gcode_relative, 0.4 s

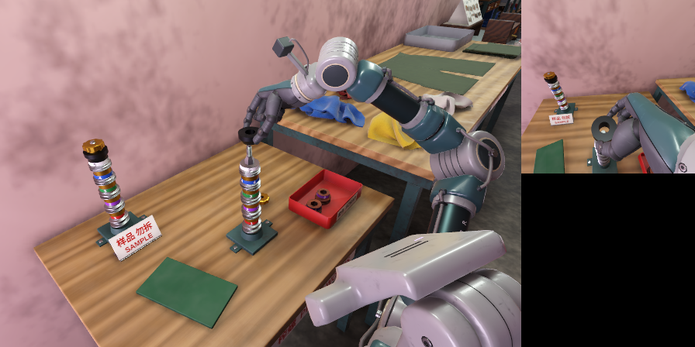R 474 -286 312, 29 48 -82, 86 -51 1, 29, tips 14 15 124, 14 75 125, 7 45 63, -10 43 56, -22 42 51. Camera 96 197 619, 49 -66 -56, -81 -59 -1

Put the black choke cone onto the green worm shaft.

G91 G1 X0.5 Y0.9 Z-24.4 A0.0 B0.0 C0.0 S14.0
